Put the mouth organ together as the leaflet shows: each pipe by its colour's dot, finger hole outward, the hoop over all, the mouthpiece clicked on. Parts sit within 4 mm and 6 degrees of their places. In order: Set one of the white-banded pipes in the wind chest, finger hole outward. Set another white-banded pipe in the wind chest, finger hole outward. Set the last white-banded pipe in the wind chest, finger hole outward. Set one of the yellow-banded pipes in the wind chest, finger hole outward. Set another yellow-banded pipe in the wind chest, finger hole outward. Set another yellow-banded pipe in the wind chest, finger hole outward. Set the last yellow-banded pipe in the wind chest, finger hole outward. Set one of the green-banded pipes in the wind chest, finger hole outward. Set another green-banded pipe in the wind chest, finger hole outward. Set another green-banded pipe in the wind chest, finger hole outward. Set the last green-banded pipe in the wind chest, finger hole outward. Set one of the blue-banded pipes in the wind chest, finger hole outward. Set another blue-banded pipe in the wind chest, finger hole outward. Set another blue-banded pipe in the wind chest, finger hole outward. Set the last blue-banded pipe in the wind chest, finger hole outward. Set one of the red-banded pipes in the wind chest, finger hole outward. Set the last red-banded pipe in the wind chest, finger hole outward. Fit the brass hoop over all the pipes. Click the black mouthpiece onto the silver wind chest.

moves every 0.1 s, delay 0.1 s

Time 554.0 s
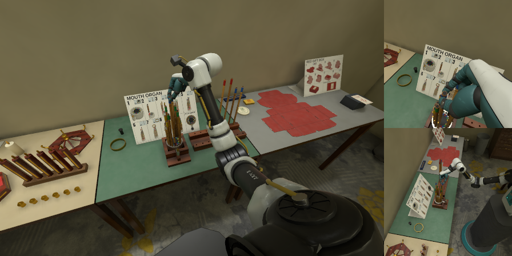C544 R479594392452587487464494593001t516535624i517556626m507545563r490543556l478542551e535610322 E468544

hold
hold
R499498499
R499498500
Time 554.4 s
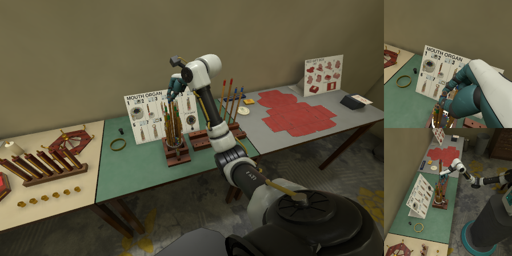C544 R479594392452587487464494593001t516535624i517556626m507545563r490543556l478542551e534610322 E468544

hold
R499499500
hold
hold
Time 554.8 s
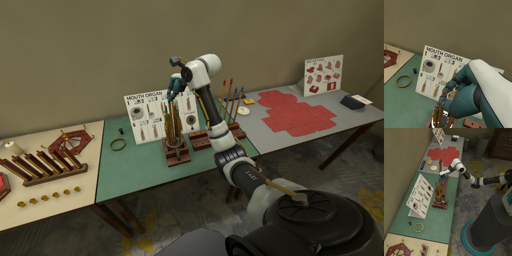C544 R479595392452587487464494593001t516535624i517556626m507545563r490543556l478542551e534610322 E468544

hold
R500499498
R500500498
R499501498
